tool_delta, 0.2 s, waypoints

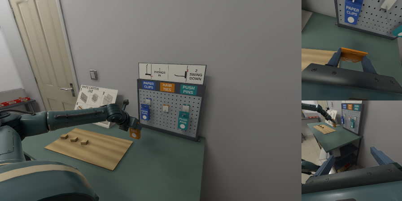R 454 279 -2, -37 28 88, 86 -26 45, 110. L -88 370 573, 30 71 63, 90 0 -43, 56. Base. Head 39 21. Camera 530, 0 36 93, 100 0 0

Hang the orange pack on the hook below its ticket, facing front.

R500500500 L523547515500500500499 B500500500
